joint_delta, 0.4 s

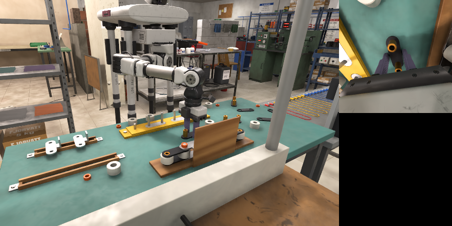R joints 68 95 -92 94 -86 88 -66, 746 -197 12, 0 0 -100, 100 2 0, 37. Torso joints 586. Base. Camera 1289 -702 399, -75 54 -38, 58 81 2

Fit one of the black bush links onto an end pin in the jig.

R501505505500505504500463
